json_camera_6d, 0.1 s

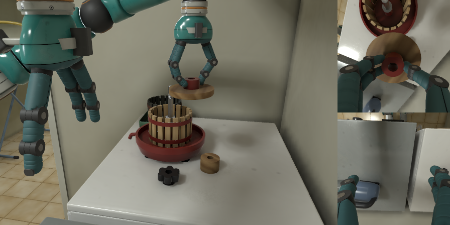R -137 26 346, 0 94 34, 11 -34 93, 126, tips 0 -75 146, 12 74 147, -12 74 147. L 57 -81 635, 0 94 34, 98 -7 21, 28, tips 0 23 144, 12 -24 147, -12 -22 146. Base. Camera 394, 0 -94 -34
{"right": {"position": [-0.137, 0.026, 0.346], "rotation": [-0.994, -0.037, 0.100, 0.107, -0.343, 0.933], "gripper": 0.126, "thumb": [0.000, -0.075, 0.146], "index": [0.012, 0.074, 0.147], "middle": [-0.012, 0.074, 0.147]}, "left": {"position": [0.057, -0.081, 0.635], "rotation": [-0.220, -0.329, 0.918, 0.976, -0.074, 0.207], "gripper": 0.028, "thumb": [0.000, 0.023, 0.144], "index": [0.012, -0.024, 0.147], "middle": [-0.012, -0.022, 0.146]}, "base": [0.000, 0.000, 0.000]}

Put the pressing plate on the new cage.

{"right": {"position": [-0.137, 0.026, 0.346], "rotation": [-0.994, -0.037, 0.100, 0.107, -0.342, 0.934], "gripper": 0.126, "thumb": [0.000, -0.075, 0.146], "index": [0.012, 0.074, 0.147], "middle": [-0.012, 0.074, 0.147]}, "left": {"position": [0.036, -0.109, 0.673], "rotation": [-0.220, -0.329, 0.918, 0.976, -0.074, 0.207], "gripper": 0.013, "thumb": [0.000, -0.011, 0.127], "index": [0.012, 0.006, 0.135], "middle": [-0.012, 0.005, 0.135]}, "base": [0.000, 0.000, 0.000]}
